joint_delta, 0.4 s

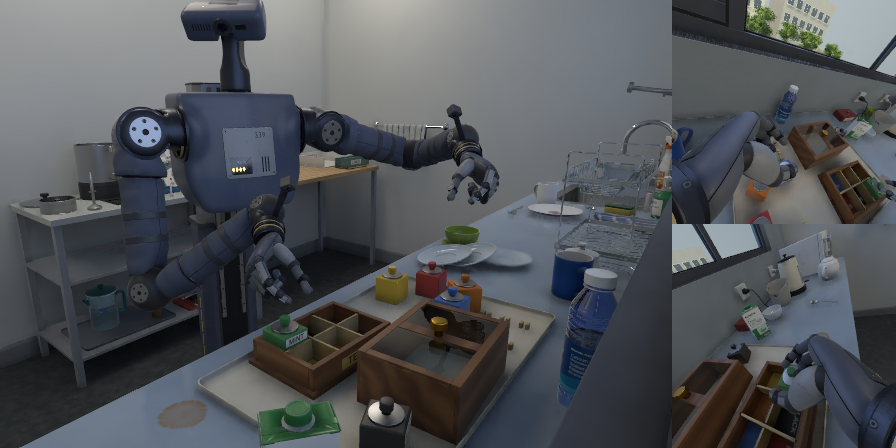R joints 10 7 -47 127 -47 -98 119, 484 -80 120, 78 28 -57, 34 -94 1, 23, tips 15 21 124, 15 73 125, 7 44 66, -10 41 60, -22 39 54. L joints -8 74 16 118 95 -43 49, 499 302 246, 17 -80 -58, -98 -21 0, 18, tips 15 -24 125, 15 -70 126, 6 -43 74, -10 -40 66, -21 -39 60. Torso joints 665. Base. Camera 1123 -412 431, -81 53 -26, 54 84 0

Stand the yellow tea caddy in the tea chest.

R517580487560718636405503t500498500i500502500m499500508r500500503l500500504 L501501499500500500500501t500500500i500500500m499499500r500500500l501500499 B500500500
